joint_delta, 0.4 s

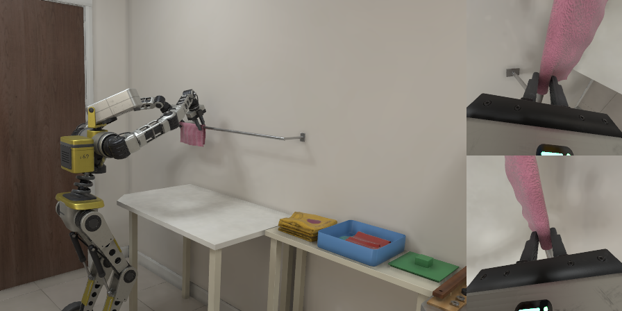R joints 114 6 -80 39 80 -92 -59, 640 -96 421, 47 1 -88, 88 2 47, 25. L joints 124 22 -103 76 78 -69 -31, 635 105 423, 77 2 -64, -64 -1 -77, 23. Torso joints 399. Base. Camera -883 -2023 649, 67 72 -16, 74 -67 4

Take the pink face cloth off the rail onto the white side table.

R506507503517502490509497 L507505504513504491505499
